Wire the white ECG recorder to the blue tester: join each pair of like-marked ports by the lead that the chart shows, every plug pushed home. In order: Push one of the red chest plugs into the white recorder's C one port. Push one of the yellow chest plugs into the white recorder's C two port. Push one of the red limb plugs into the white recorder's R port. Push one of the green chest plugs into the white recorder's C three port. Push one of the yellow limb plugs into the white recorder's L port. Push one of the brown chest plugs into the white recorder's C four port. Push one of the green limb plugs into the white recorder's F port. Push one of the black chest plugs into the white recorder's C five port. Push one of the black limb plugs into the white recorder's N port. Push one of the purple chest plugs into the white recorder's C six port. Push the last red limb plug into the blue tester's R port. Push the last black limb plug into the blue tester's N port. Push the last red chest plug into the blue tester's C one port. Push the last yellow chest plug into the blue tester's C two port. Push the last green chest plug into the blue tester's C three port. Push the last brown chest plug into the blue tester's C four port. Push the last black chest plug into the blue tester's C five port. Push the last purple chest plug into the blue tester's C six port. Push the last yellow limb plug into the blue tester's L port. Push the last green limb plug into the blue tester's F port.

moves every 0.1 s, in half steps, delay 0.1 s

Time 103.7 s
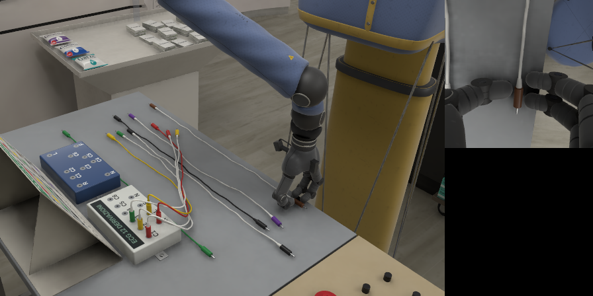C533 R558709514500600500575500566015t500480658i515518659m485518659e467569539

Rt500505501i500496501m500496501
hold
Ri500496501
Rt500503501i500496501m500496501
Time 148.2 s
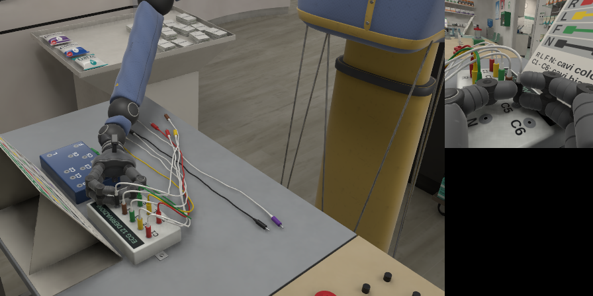C533 R445691492520503402402495479002t500486659i515511660m485512660e455621665

Rt500506497i500495498m500495498
Rt500502499i500498499m500498499
Rt500499500i500501500m500501500
Rt500498500i500503500m500502500
Rt500496500i500504500m500504500
Rt500495500i500505500m500505500
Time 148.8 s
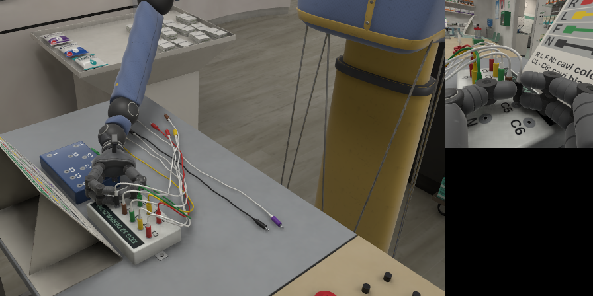C533 R445691492520504402402495479005t500485659i515512660m485513660e455621665

Ri500505500m500505500
Ri500504500
Rt500499500
hold
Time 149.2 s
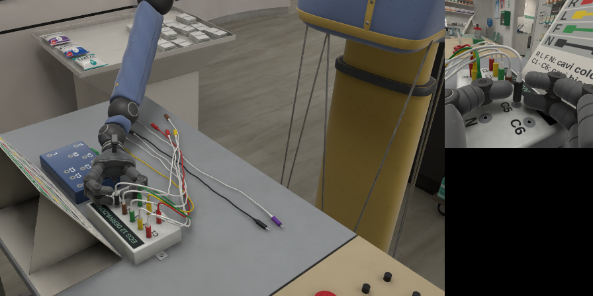C533 R445691492520504402402495479015t500480659i515518660m485518660e455621665

R502496498
R503490492498500496500
R504484484501500490500
R503486486
Rt500505500i500496500m500496500
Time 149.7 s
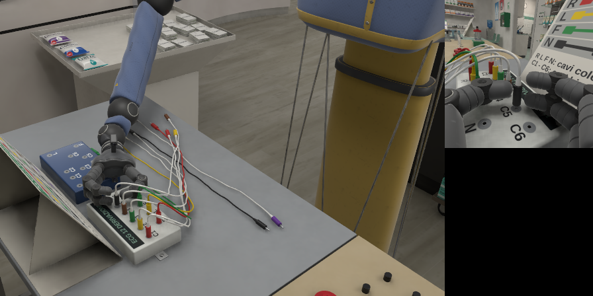C533 R445689490520503402402500480015t500480659i515518660m485518660e455621664

Rt500506500i500495500m500495500
Rm500495500
Rt500499500i500495500m500495500
Ri500495500m500500499
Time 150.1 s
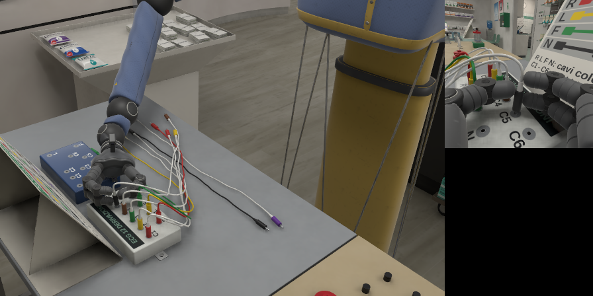C533 R445689490520503402402500479007t500485659i515514660m485515661e455621664

Ri500495500m500500499
Ri500495499
Rt500504498i500498498m500496499
Rt500511494i500493495m500491496
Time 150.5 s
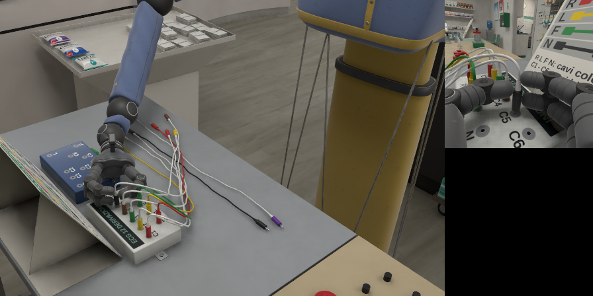C533 R445689490521503402402500479008t500482659i515510660m485514660e455621664

Rt500517490i500488492m500486493
Rt500518489i500486492m500485492
hold
hold
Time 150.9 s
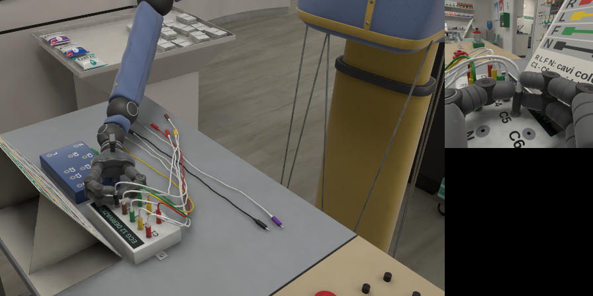C533 R445689490521503402402500479003t500485657i515509659m485512659e455621664

hold
R502504502
R502510502
R504516502
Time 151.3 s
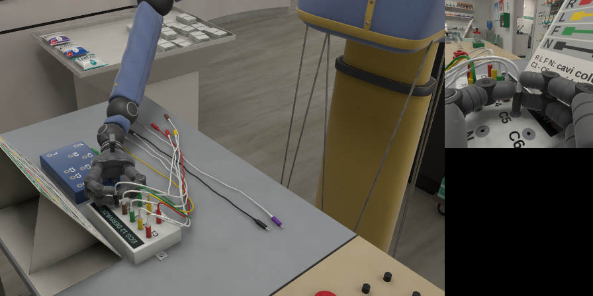C533 R445689490521503402402500479003t500485657i515509659m485512659e455622664

R504522500
R502522502
R502520502
hold
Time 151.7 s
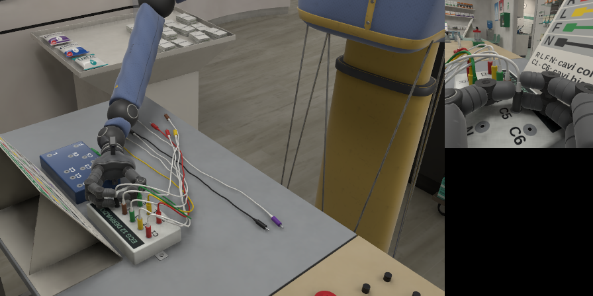C533 R445691490521503402402499479003t500485657i515509659m485512659e456622663

hold
R502508502
R502502502
R502500502
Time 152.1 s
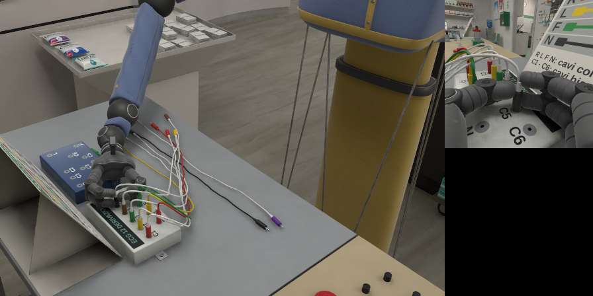C533 R445691490520504402402500480003t500485657i515509659m485512659e455622663

hold
hold
Rt500515492i500489494m500488493
Rt500506496i500498497m500496496
Rt500496500i500508500m500505499
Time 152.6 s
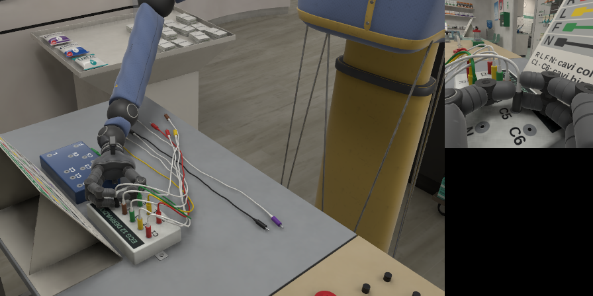C533 R445691490520503402402500479003t500485657i515509659m485512660e456622663

Rt500493501i500511501m500508500
Rt500492502i500511502m500508501
Rt500494502i500507502
Ri500502501m500502501
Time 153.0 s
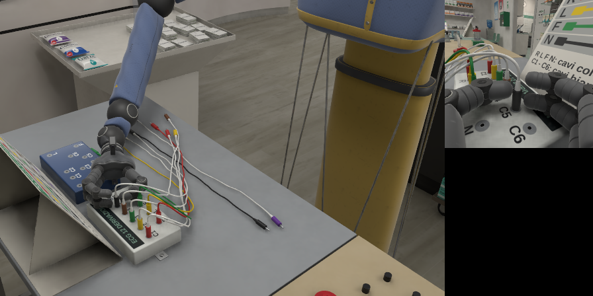C533 R445691490520504402402500480018t500479658i515520660m485520660e455622663

Rt500497501
R504496504
R501494514
R498492522
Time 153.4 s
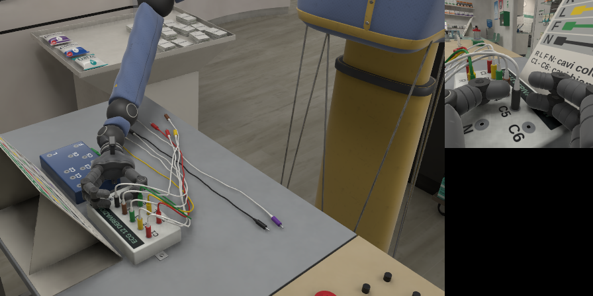C533 R445691491521504402402500479022t500476659i515521660m485521660e455622665

R498490524t500501500
R498490518t500502500
hold
hold
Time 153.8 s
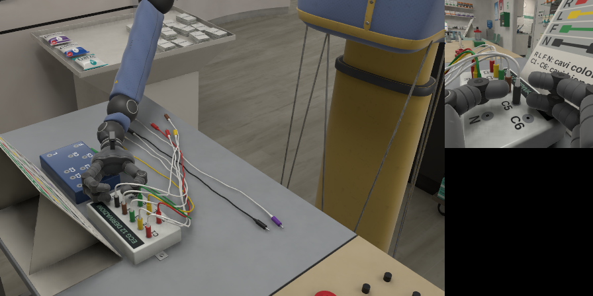C533 R444690495521503402402500479021t500477659i515521660m485521660e455620668

hold
hold
R501472508508500501500e481468512
R500442516518500504500t500503498i500497499m500497499e463432533
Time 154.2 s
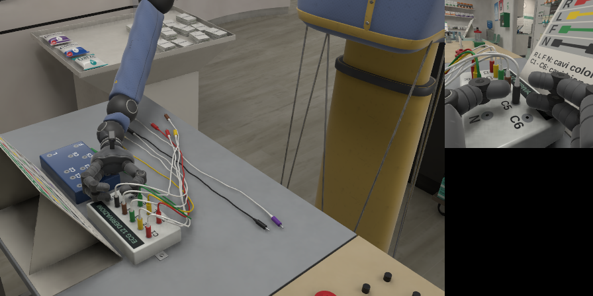C533 R444690495521504402402500479021t500478659i515521660m485521660e454618669

R496410524527500507500t500502500i500498500m500498500e451400547
R499398526533496507500t500504498i500496499m500497499
R508406521537488510500t500501500i500499500m500499500
R521426512537478512500
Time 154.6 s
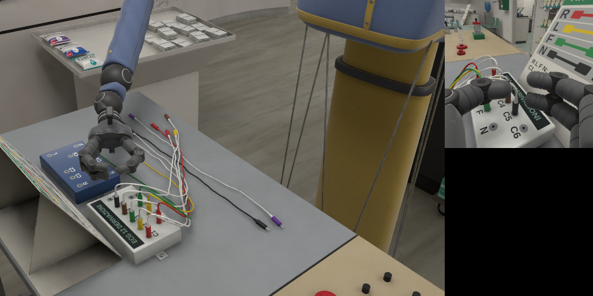C533 R444672500521524405402500479015t500480658i515518660m485518660e444596678

R530442505537470512500t500499501
R538462498535460513500
R549482493533454515500
R555490489532450517500
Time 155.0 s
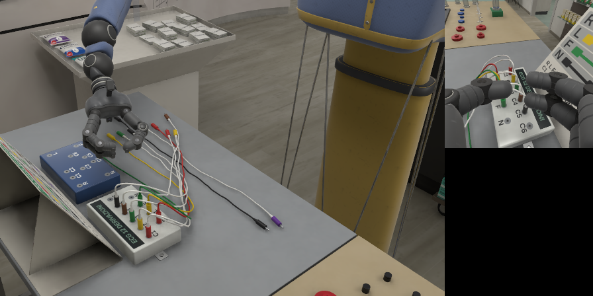C533 R451664501537548421410499457015t500480659i515518660m485518660e437584670

R560490486532446519500
R562490484532446523500
R568490483529442529500
R572490483529438533500
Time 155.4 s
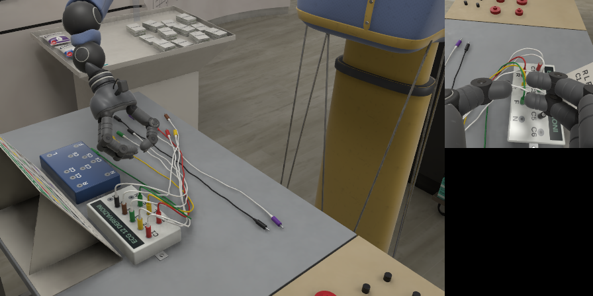C533 R463664499552569449431499428016t500480659i515518660m485518660e430576645

R576490483526434539500
R578492484522432540500e498434319
R580494484516430540500
R578498484512430539500
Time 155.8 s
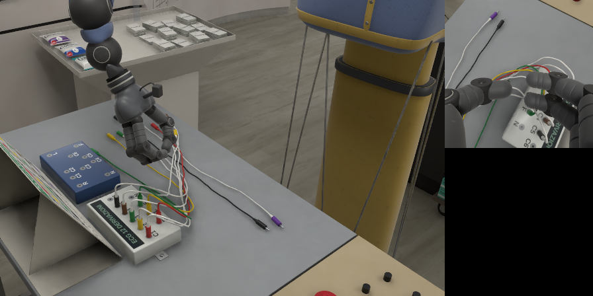C533 R478663497546588485472498404016t500480659i515518660m485518660e429564612

R578502486507426535500
R576506487501424528500
R569510489498424522500e536450379
R565514490496426518500e537420385
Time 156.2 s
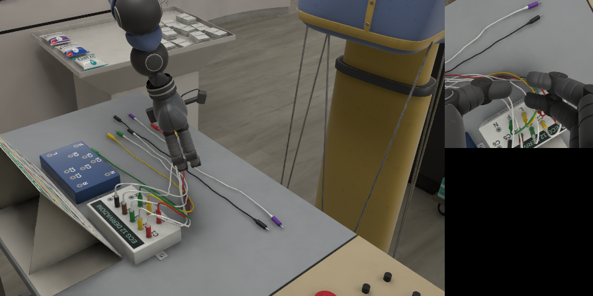C533 R491665495529596504518499402016t500480659i515518660m485518660e433559591

R561514490495426514500e541402385
R561516492495424512500e546428398
R559516492493422507500
R559518492493424505500e541484430
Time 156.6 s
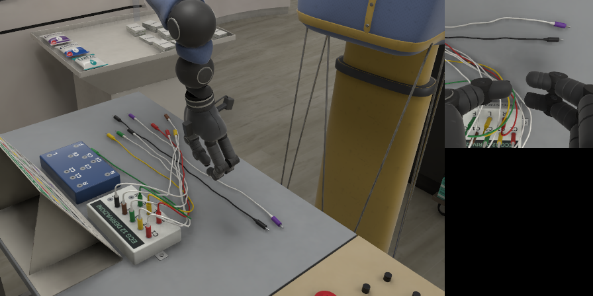C533 R505669493512598513573500431016t500480659i515518660m485518660e444540564

R559522496493424505500
R559518494491424505500
R561518494490422503500e535492451
R561520494490422501500e528510461
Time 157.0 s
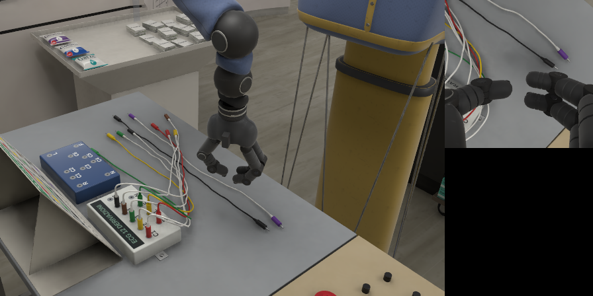C533 R517674491502599511598500482016t500480659i515518660m485518660e452538551

R559520494492424499500
R557520496492424497500
R557522494490424497500
R555528493490428495500
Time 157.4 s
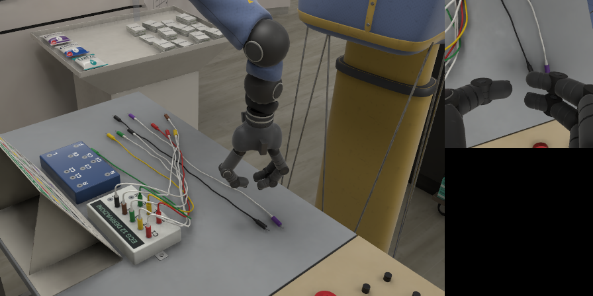C533 R529679489498600504592500538016t500480659i515518660m485518660e458540544

R541538496494448495500
R518546498498476498500e511528489
R506538501
R502516500498500500500
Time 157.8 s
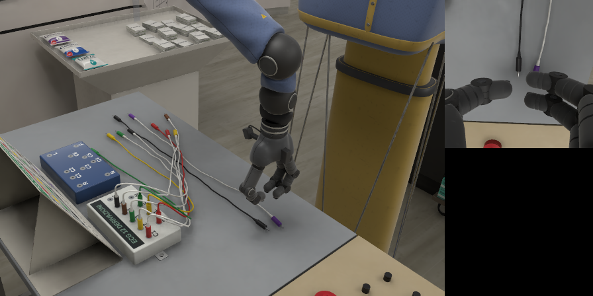C533 R535688488500600501576500565016t500480659i515518660m485518660e461545541

hold
hold
R493520511500498500500
R482548524
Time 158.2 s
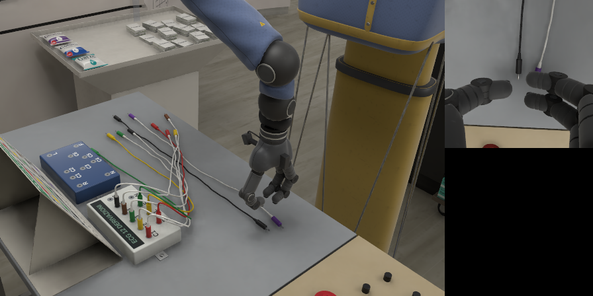C533 R535689489500600500576500565016t500480659i515518660m485518660e460546542

R473570533500498500500
R473574533500498500500
R484566521e495542514
R500550504
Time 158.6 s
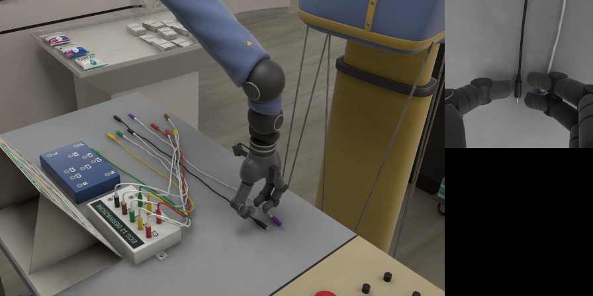C533 R529704495500600501575499566016t500480659i515518660m485518660e457556546

R517526488
R524510478
R518504482
Ri500501501m500501501
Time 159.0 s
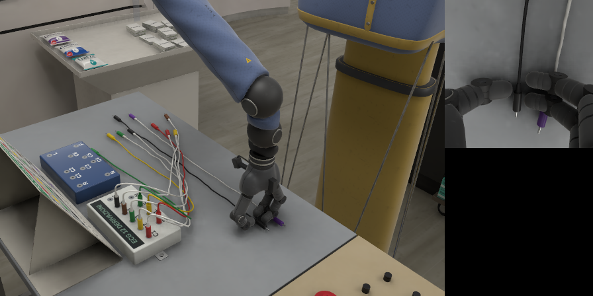C533 R532709492500600500575500566015t500480658i515518659m485518659e461559543

hold
R502502500
Ri500502501
hold
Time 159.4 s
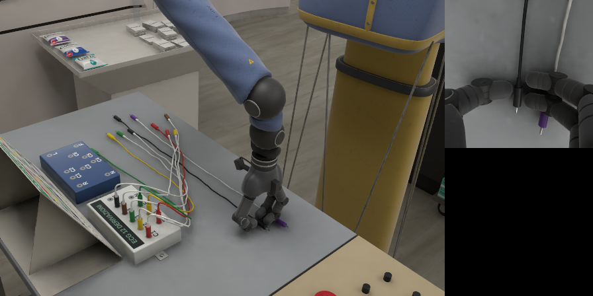C533 R532709492500600500575500566015t500481658i515518659m485518659e461559543

Rt500503501i500497501m500497501
Rt500504501i500496501m500496501
hold
Rt500504500i500495500m500495500
Rt500503500i500495500m500495500
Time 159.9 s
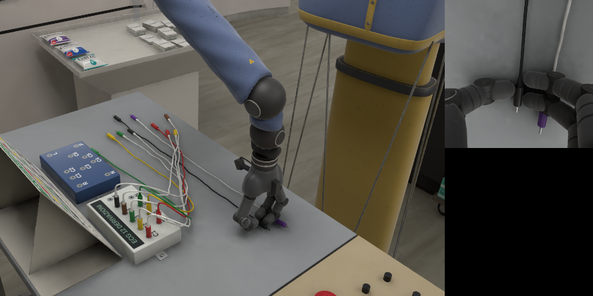C533 R532709492500600500575500566008t500484658i515514660m485515660e461559543

Rt500499500i500495500m500500501
Rt500502499i500498499m500498499
Rt500510495i500492496m500492496
Rt500516490i500488493m500487493
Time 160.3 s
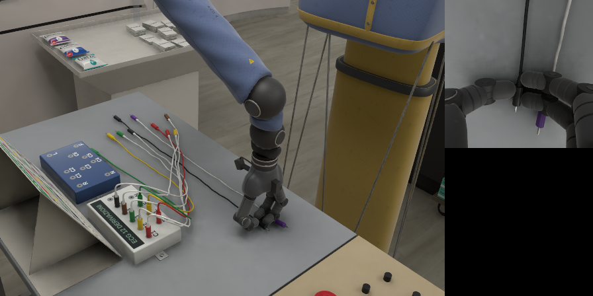C533 R532709492501600500575500566005t500485658i515511660m485513660e461559543

Rt500517489i500486492m500485492
R502500500500500502500t500514491i500488493m500487493
R502484502t500512493i500490495m500489495
R500464502500504502500t500510495i500492496m500491496
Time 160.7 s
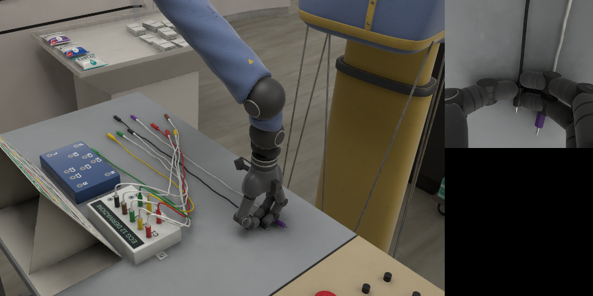C533 R532709492501600500575499566002t500487657i515511659m485512659e460559543

R495444508500520502500t500508496i500493497m500493497
R491434513500540500500t500506497i500495498m500494498e473468526
R486432521500560500500t500503499i500497499m500496499e469470533
R480434520500572500500e466474539
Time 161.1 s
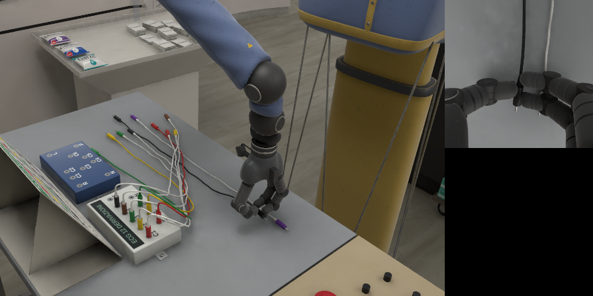C533 R530697494500600500587500550003t500486658i515511660m485513660e455552548

R474442518504576500500i500498499
R469452511508578501500i500497498
R461462504510578501500t500504498
R456470500512576499500t500505497i500496498m500496498
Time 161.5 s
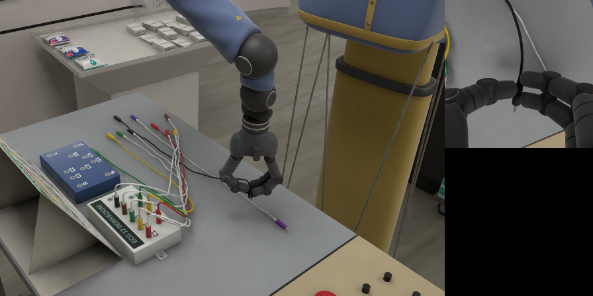C533 R524686497501600502600500495003t500486659i515511660m485512660e449550556

R454474497512576497500e476502536
R452474497513576495500e476502538
R452474497513576493500t500506497i500495498m500495498e471508549
R452476499511576491500e468514557
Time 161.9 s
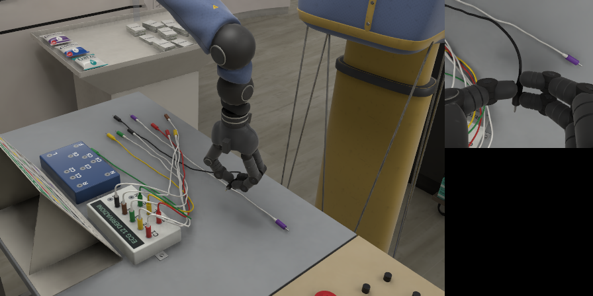C533 R513680497507599510582500442002t500486659i515510660m485512660e444550565

R452476499509576491500t500507496i500495497m500494497e465514567
R452474497507576491500e465512573
R452474499505576488500t500508495i500494497m500493497e464516583
R450476501504574484500e465526589
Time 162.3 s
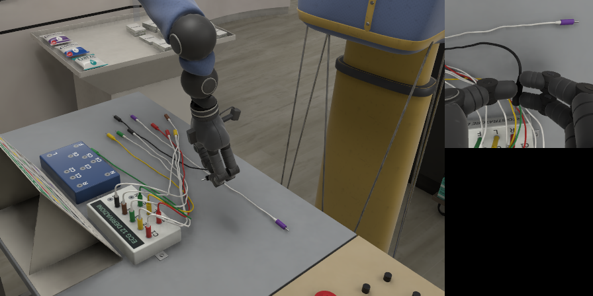C533 R503675497520598508538500407002t500486659i515510660m485511660e436553580

R447480503502574480500t500509494i500493496e466532601
R445482503500574478500t500510494m500492496e467532613
R443484504496572476500e469536628
R441486506491572471500t500511494i500492496m500491496e474542644
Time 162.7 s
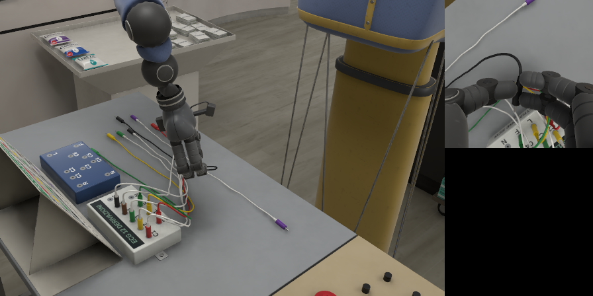C533 R491671497535594495484500401001t500486659i515510660m485511660e429559603

R439490510485570468500
R439492512481568468500t500512493i500491495m500490495
R438496514475566469500
R439496512469566471500t500513492i500489494m500489494
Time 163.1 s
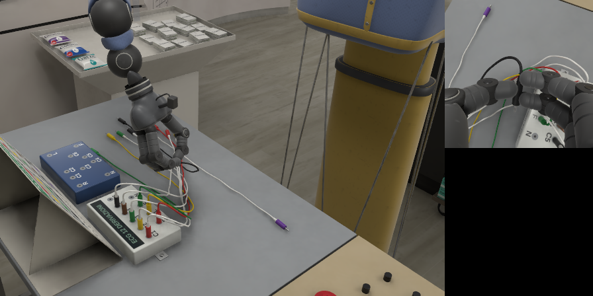C533 R478669498544583465438501422001t500487659i515510660m485511660e428569636

R441498512464566474500e526550667
R443498512462564478500e532542650
R445498511462562482500t500514491i500488493m500488494
R447498511459562488500
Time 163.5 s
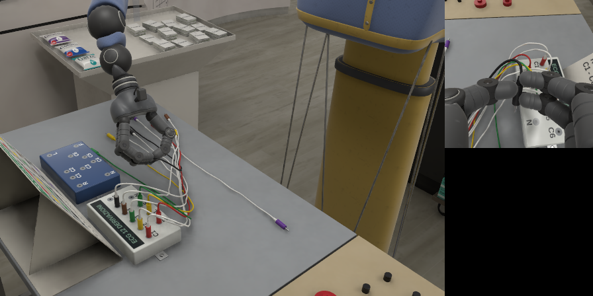C533 R464668500533563430409500458001t500487659i515510661m485511660e433578666

R457506510459556492500t500515490m500487493
R469518509458548496500
R478526504458544498500t500516489i500487492e539576530
R488542503456536500500e544594506
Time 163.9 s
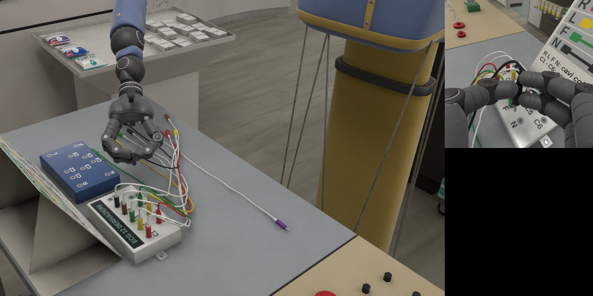C533 R453670501505540408400500495001t500487659i515510661m485511660e441590678

R498556500451528503500t500517489i500486492m500486492e554618487
R506560503455522506500e558622478
R510550501463518506500t500518488i500486491m500485492e555608473
R508532501475514506500e540576478
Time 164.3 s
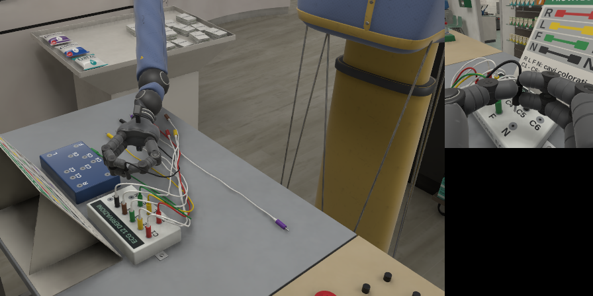C533 R451680501487511401401501513001t500487659i515510661m485511660e451611675

Rt500519487i500485491m500484491
hold
R506498499498502502500
R506498499
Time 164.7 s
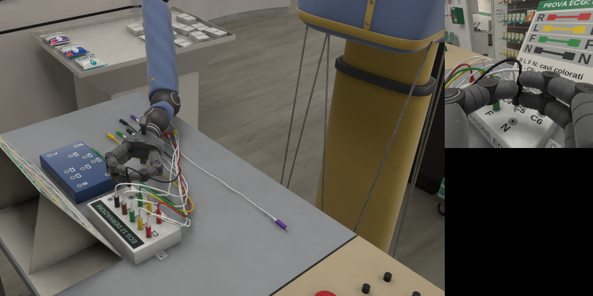C533 R451683502483504402401500517001t500487659i515510661m485511660e454616674

hold
hold
hold
hold
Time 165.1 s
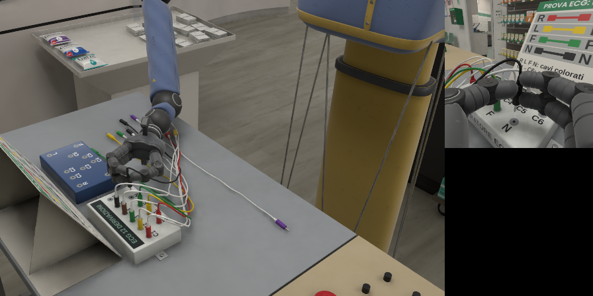C533 R451683502483503402402500517001t500487659i515510661m485511661e454616674

hold
hold
hold
hold
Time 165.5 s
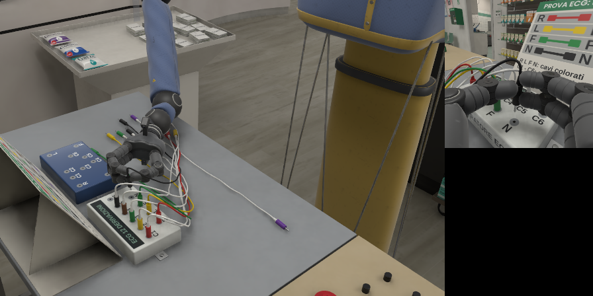C533 R452683501483503402402500517001t500487660i515510661m485511661e454616673

hold
hold
R504512502
R504526504
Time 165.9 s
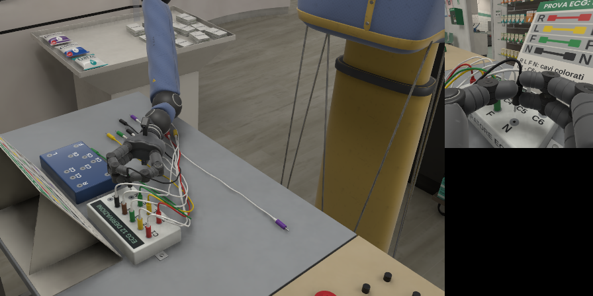C533 R452683501483503402402500517001t500487660i515510661m485511661e454617673

R502524502
R500512496
R501508492
R503508492
